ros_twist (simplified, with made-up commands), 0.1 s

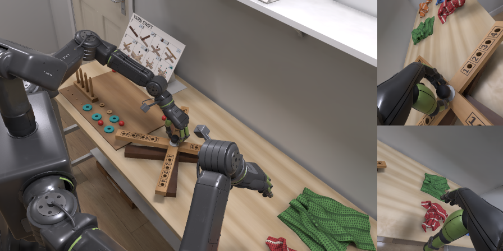R 459 -316 366, 0 0 -100, 100 0 0, 96, tips 15 -12 123, 21 106 124, 4 106 125, -13 107 122, -28 104 102. L 515 142 117, 0 2 -100, -54 84 1, 28, tips 15 -25 124, 25 -68 126, 6 -67 125, -10 -42 59, -21 -41 53. Base. Camera 74 -659 1023, 39 63 -67, 89 -45 9

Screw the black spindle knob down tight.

right_twist: {linear: {x: 0.000, y: 0.000, z: 0.000}, angular: {x: 0.00, y: 0.00, z: 0.00}}
right_gripper: {position: 0.096}
right_thumb: {thumb_x: 0.000, thumb_y: 0.000, thumb_z: 0.000}
right_index: {index_x: 0.000, index_y: 0.000, index_z: 0.000}
right_middle: {middle_x: 0.000, middle_y: 0.000, middle_z: 0.000}
right_ring: {ring_x: 0.000, ring_y: 0.000, ring_z: 0.000}
right_little: {little_x: 0.000, little_y: 0.000, little_z: 0.000}
left_twist: {linear: {x: -0.009, y: -0.001, z: -0.005}, angular: {x: -0.04, y: -0.01, z: -1.36}}
left_gripper: {position: 0.012}
left_thumb: {thumb_x: 0.006, thumb_y: -0.036, thumb_z: -0.011}
left_index: {index_x: -0.005, index_y: 0.018, index_z: -0.005}
left_middle: {middle_x: 0.000, middle_y: 0.016, middle_z: -0.007}
left_ring: {ring_x: 0.002, ring_y: 0.001, ring_z: -0.012}
left_little: {little_x: 0.000, little_y: 0.000, little_z: 0.000}
cmd_vel: {linear: {x: 0.000, y: 0.000}, angular: {z: 0.00}}
